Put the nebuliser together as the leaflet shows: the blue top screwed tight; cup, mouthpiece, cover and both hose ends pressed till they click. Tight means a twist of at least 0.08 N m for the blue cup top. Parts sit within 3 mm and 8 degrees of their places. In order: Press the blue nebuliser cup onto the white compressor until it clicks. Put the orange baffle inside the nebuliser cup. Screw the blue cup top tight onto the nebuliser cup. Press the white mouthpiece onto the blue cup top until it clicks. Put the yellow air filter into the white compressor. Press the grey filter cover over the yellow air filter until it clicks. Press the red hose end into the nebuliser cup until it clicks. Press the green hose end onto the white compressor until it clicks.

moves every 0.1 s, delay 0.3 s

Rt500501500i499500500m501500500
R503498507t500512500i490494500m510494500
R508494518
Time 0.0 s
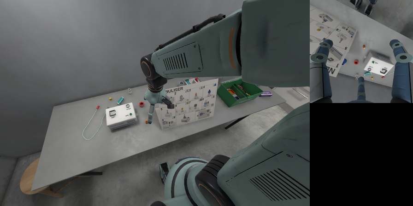C555 R501614319499600500402499480142t500418647i571541647m429541647e546507259

R512491530t500511499i491495499m509495499
R516488540t500507499i491495499m509495499
R520487547t500506500i490495500m510495500
R521487552t500505500i490494500m510494500
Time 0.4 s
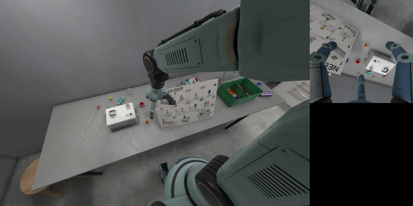C555 R503613325499600500402499480126t500429647i561535647m439535647e546508261

R522490554t500506500i489494500m511494500
R523493555t500507500i490494500m510494500
R524498556t500508500i490494500m510494500
R524504555t500508500i490494500m510494500
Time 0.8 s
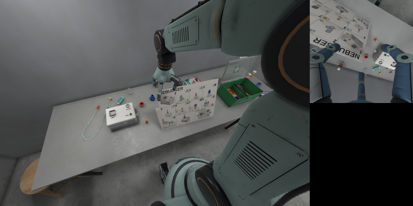C555 R511607346499600499402499480105t500437647i551530647m449530647e543510270

R525512552t500508500i490494500m510494500
R527519550t500509500i490494500m510494500
R528526546t500510500i496497500m504497500
R528530542501500499500t500512500i496497500m504497500
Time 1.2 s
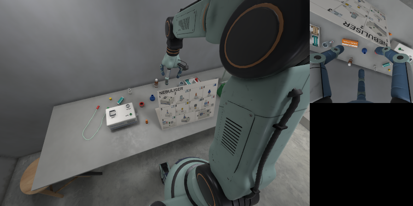C555 R522607370499600499402499480080t500446647i539523647m461523647e542517287

R530533540t500512500
R531535539t500501500i495497499m505497499
R530537537t500504499i491495498m509495498
R531539536t500502500i498499500m502499500
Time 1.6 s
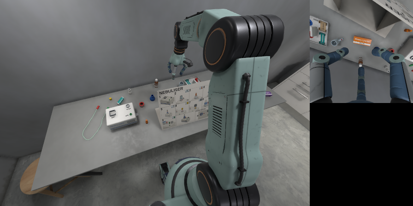C555 R535619390499600499402499480061t500459647i532518647m468518647e544530306

R531539535t500507499i496498499m504498499
R530538534t500502500i504503501m496503501
R527536530
R523531524t500499501
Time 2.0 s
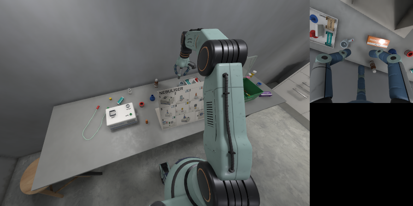C556 R548635406499600499402499480049t500463646i527515646m473515646e549547321

R516524517
R511520512
R506512507
R502505502
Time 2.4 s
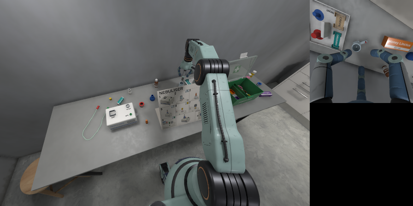C556 R560649418500600499402499480053t500465646i530517646m470517646e555569332

hold
hold
hold
R499507503500505500500
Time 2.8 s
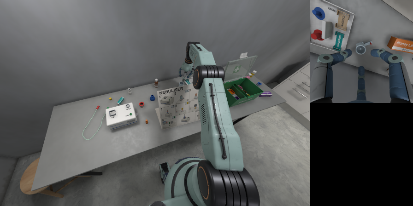C555 R562654421500600500402500480054t500465647i530517646m470517646e557578335

R498514505500511500500
R498516505500515500500
R498515503500518500500
R499520501500517500500
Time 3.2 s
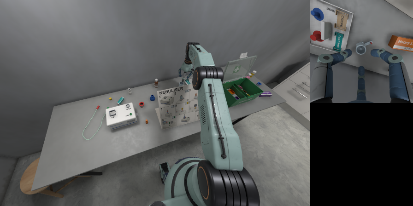C555 R562656422500600500401500486054t500465647i530517646m470517646e557579335

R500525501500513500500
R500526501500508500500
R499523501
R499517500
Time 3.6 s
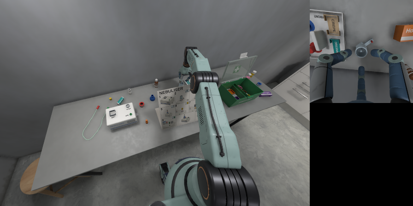C555 R561664423500600500401500510054t500465647i530517646m470517646e557587337

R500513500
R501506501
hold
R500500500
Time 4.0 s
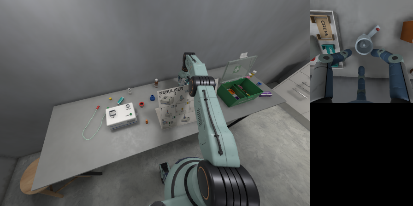C555 R561673423500600500401500515054t500465647i530517646m470517646e557594337

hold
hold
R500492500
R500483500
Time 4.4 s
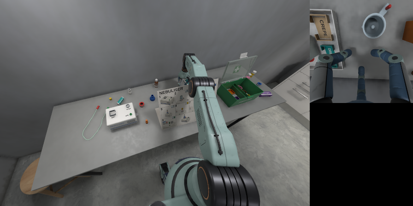C555 R561674423500600500401500515054t500465647i530517646m470517646e557596337

R500478500
R500478500
R500483499
R500488499500499500500
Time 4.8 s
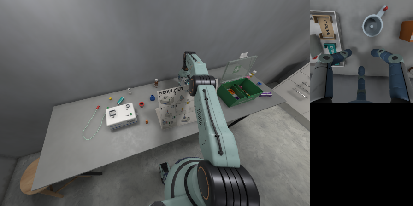C555 R561669423500600500401500515054t500465647i530517646m470517646e557593337

R500494500
hold
hold
hold
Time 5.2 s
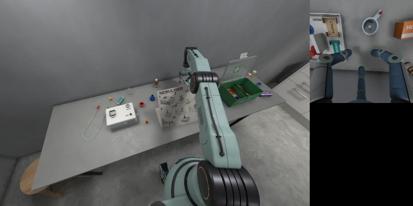C555 R561663423500600500401500514054t500465647i530517646m470517646e557588337

hold
R501489496500505500500
R502481493500510501500
R502485491500513502500
R502495489500516502500
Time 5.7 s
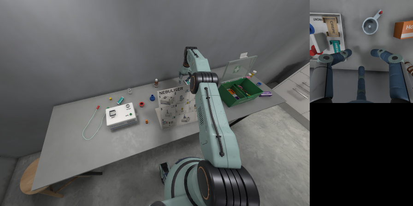C556 R561662422500600500401500515054t500465647i530517646m470517646e557588337

R502502487500521503500
R502505485499525504500
R502506483498528504500
R503507481498529504500
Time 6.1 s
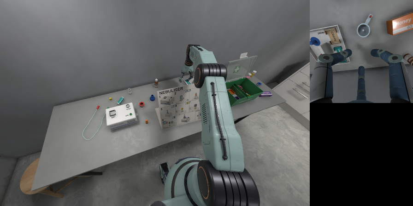C556 R562657418497600500407497537054t500465647i530517646m470517646e558575334

R503509479497527504500
R502510480497522503500
R502511484498514502500
R501510488499507501500
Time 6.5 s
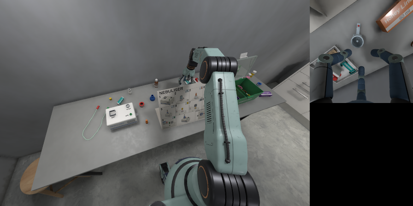C555 R563660410491600500431494572054t500465647i530517646m470517646e560565331

R500507493500503500500
R500502498500501500500
R500500500
hold
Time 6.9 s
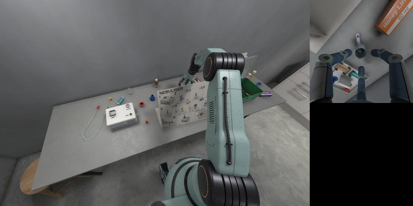C555 R563665404488599500446494584054t500465647i530517646m470517646e561560328

hold
hold
R500508500
R500515500500499501500
R500517500
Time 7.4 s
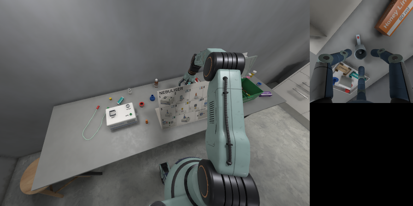C555 R563665404488599500447494584054t500465647i530517646m470517646e561560328

R499516500
R499513500
R499509500
R500504500
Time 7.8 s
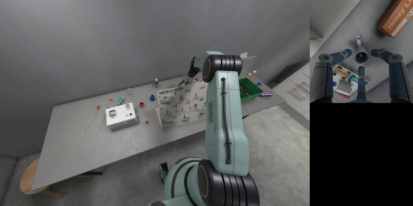C556 R563671403488599500446494584054t500465647i530517646m470517646e561563329

hold
hold
Rt500507500i495497500m505497500
Rt500502500i499499500m501499500
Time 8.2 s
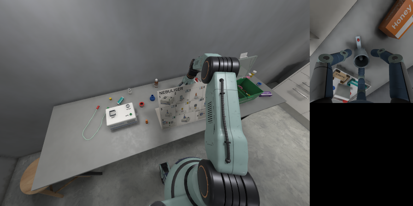C555 R563674404488599500446493584054t500465647i530517646m470517646e561565331

Rt500506498i493496498m507496498
Rt500506500i496497500m504498500
Rt500505500
Rt500503501i498499501m502499501
Rt500503500i496498500m503498500
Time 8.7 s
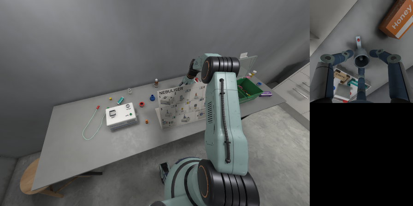C555 R563674403488599500446493584044t500470646i526515646m474515646e561565331

Rt500503499i497499499m503498499
Rt500507497i491495496m509495496
Rt500512495i486492493m515492493
Rt500512495i485491493m516491493
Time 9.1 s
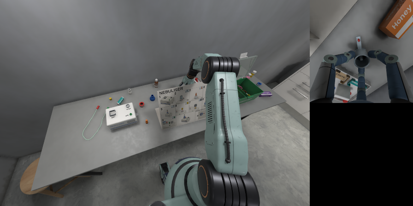C555 R563674403488599500446493584037t500474647i523513647m477514647e561565331

hold
hold
R500489500
R498479499
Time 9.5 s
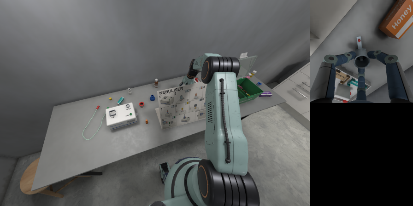C555 R563674403488599500446493584033t500476646i522512645m478513646e561565331

R491474497500498500500
R481472495500497500500
R469469493500495499500
R461467490500492499500
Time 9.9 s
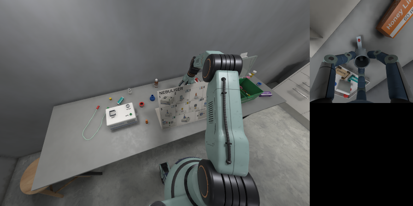C555 R562668403488599500446493584033t500476646i522512645m478513646e561562329

R453467487501488499500
R449470486501485499500
R446475485501480499500
R443480484501476499500
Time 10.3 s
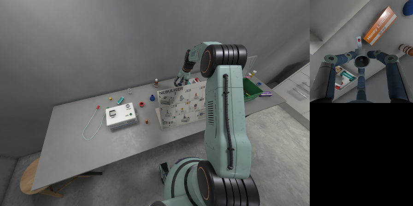C556 R548654399489599499437493578033t500476646i522512645m478513646e554552324

R444486483500472498500
R443490482500467498500
R446494482501466498500
R448496481501465499500
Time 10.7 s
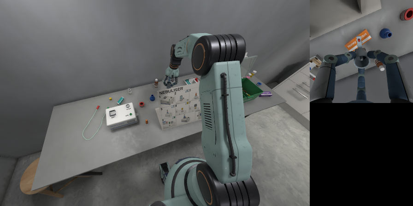C555 R524644392491600498416494553033t500476646i522512645m478513646e543542317

R451497480500465499500
R453498479499465498500
R453499478499464499500
R453500477498465499500
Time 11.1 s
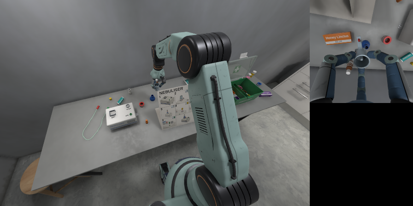C555 R501641384496600497400496504033t500476646i522512645m478513646e531540313

R451500475498465499500
R449501472498465500500
R447501470498467500500
R448500469498471500500
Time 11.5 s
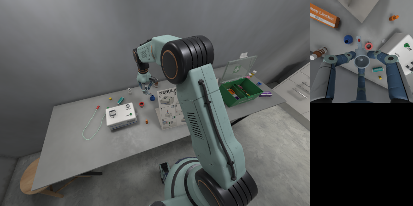C555 R480641374501600494413498451033t500476646i522512645m478513646e520541310

R448501467498476500500
R448501467498481500500
R449501466498485500500
R452502467498488501500
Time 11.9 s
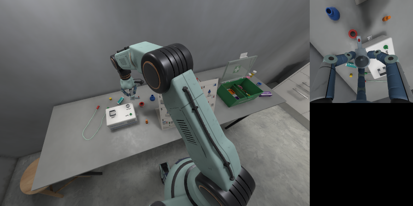C555 R457641360505600493445497417033t500476646i522512645m478513646e508544305

R458503471499492501500
R465504475499495500500
R474506482499497500500
R483506488500498501500
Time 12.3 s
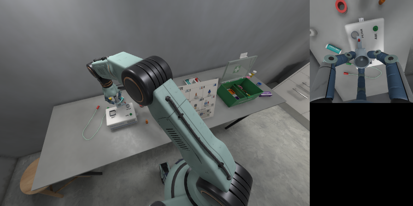C555 R435642345507599492465495407033t500476646i522512645m478513646e496549300

R492503495500499501500
hold
hold
hold
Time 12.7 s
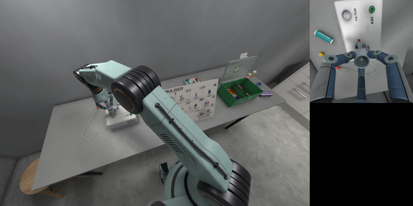C556 R425644338507599492469494405033t500476646i522512645m478513646e489554296

hold
R501505498501499501500i485493494
R501510497502498501500
R500510498502499501500
R500507499
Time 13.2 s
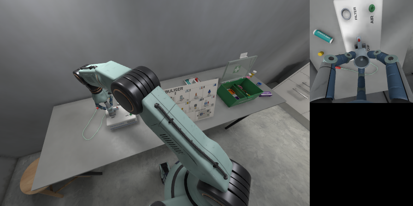C555 R425644338507599491469494405033t500476646i522512645m478513646e489554296

R500504500
hold
hold
hold
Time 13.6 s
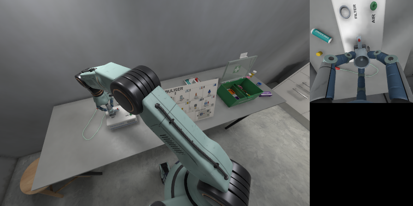C555 R425648337506600494470496405033t500476646i521513646m478512646e489553296

R500501500
R500504500
R500505500
R500505500
R500505500
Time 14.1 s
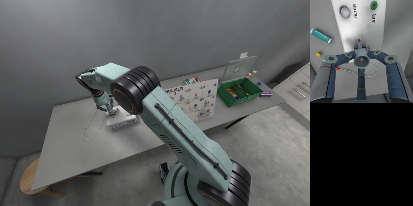C555 R425649337506600494470496405033t500476646i521513646m478512646e489554296

R500505500
R500504500
hold
hold
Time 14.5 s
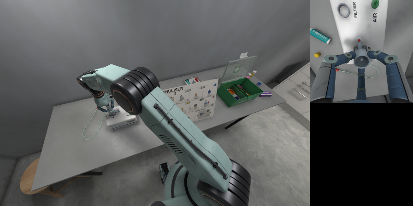C555 R425651337506600494470496405033t500476646i521513646m478512646e488555296

hold
R500500500t500518492i478488489m523488488
R500503500t500527485i467481477m534482476
R500505500t500530483i464480474m537480473
R500505500t500528484i465480475m536480474
R500506500t500528484
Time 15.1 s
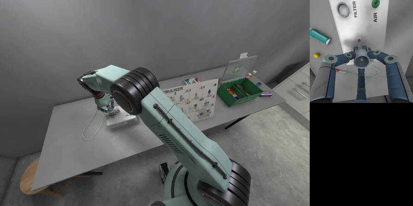C555 R425652337506600494470496405033t500476646i521513645m478512646e488555296

R500508500i464480474m536480474
R500510500t500528484m536480473
R500512500t500529483i463479473m537479472
R500514500t500530482i462478471m537478472
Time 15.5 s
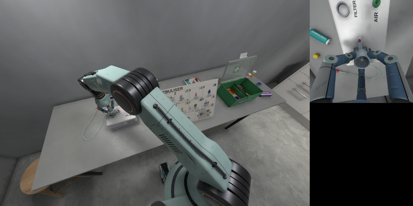C555 R425653337506600494470496405032t500478645i521512645m479513645e488556297

R500516500t500531481i461478470m538477470
R500517499
R499501501500500500500
R499501500
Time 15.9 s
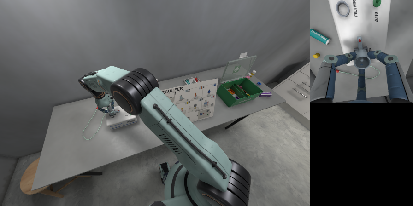C555 R425653338505600494470496405031t500478645i521512645m479513645e487556297

hold
hold
hold
hold
